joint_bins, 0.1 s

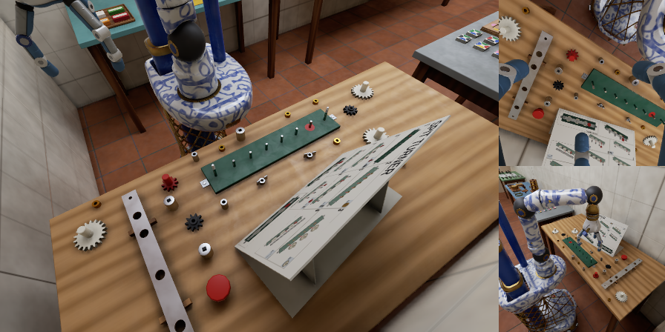R joints -14 -7 -55 90 -6 95 -131, 284 -245 1205, 0 1 -100, 0 100 1, 113, tips 0 -66 147, 55 32 147, -55 32 147. Torso joints 498. Base. Camera 778 -216 1423, -50 28 -82, 54 84 -5

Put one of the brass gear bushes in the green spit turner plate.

137 145 115 119 143 129 107 171 128 130 128 126 126 128 130 126 128 128 128 128 128
